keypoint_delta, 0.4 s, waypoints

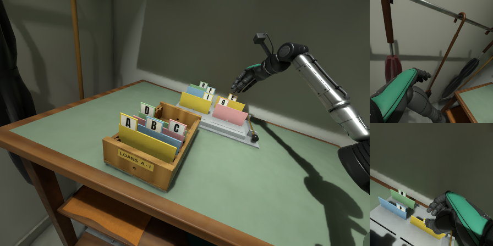R 255 125 595, -35 93 14, 18 -8 98, 14, tips 15 32 125, 21 61 126, 4 61 125, -12 62 122, -28 64 109. L -362 -34 -114, 25 63 73, 95 -1 -31, 96, tips 15 12 123, 21 -106 124, 4 -106 125, -13 -107 122, -28 -104 102. Base. Head -33 9. Camera 260, 12 50 86, 97 -24 0

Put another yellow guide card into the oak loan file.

R500532498499501496501500505t500500500m500500500l500500500 L500500500 B500500500 E501500
